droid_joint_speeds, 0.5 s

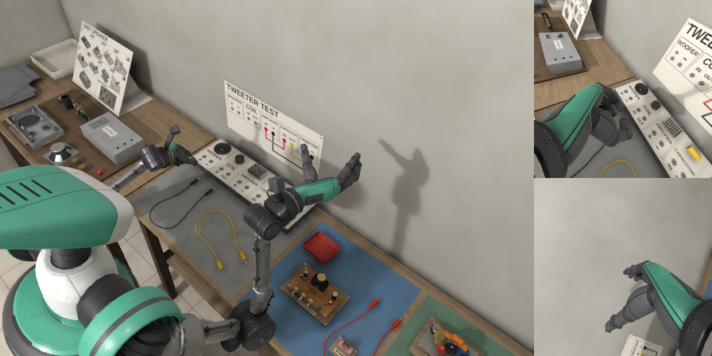R joints 54 15 2 126 5 -80 104, 563 -258 1337, 86 50 12, 51 -86 -5, 96, tips 15 -12 123, 21 106 124, 4 106 125, -13 107 122, -28 104 102. L joints 30 33 -16 128 5 -103 115, 539 254 991, 65 -30 -70, -25 -95 18, 6, tips 17 -31 104, 18 -61 105, 6 -44 72, -10 -40 65, -21 -39 58. Torso joints 238. Base. Camera 6 -599 1940, 49 47 -73, 70 -72 1

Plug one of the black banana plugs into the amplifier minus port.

[0.00, 0.00, 0.00, 0.00, 0.00, 0.00, 0.00, 0.00, 0.000, 0.000, 0.000, 0.000, 0.000, 0.000, 0.000, 0.000, 0.000, 0.000, 0.000, 0.000, 0.000, 0.000, 0.000, 0.36, -0.36, -0.59, -0.80, -0.37, -0.30, 0.13, 0.83, 0.000, 0.000, 0.000, 0.000, 0.000, 0.000, 0.000, 0.002, 0.001, 0.000, 0.000, 0.000, 0.000, -0.002, 0.000, 0.000, 0.000, 0.000, 0.000]
